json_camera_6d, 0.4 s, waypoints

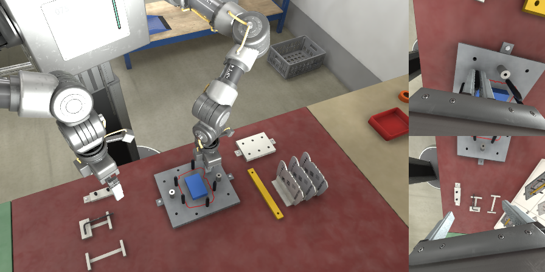R -252 111 771, -2 61 79, 68 59 -44, 110. L 8 106 1029, -2 61 79, 39 73 -56, 11. Camera 911, 2 -61 -79
{"right": {"position": [-0.252, 0.111, 0.771], "rotation": [0.733, -0.526, 0.432, 0.680, 0.589, -0.436], "gripper": 0.110}, "left": {"position": [0.008, 0.106, 1.029], "rotation": [0.922, -0.292, 0.254, 0.387, 0.734, -0.559], "gripper": 0.011}}

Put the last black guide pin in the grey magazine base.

{"right": {"position": [-0.252, 0.111, 0.771], "rotation": [0.733, -0.526, 0.432, 0.680, 0.589, -0.436], "gripper": 0.110}, "left": {"position": [0.008, 0.106, 1.029], "rotation": [0.922, -0.291, 0.255, 0.386, 0.734, -0.559], "gripper": 0.027}}
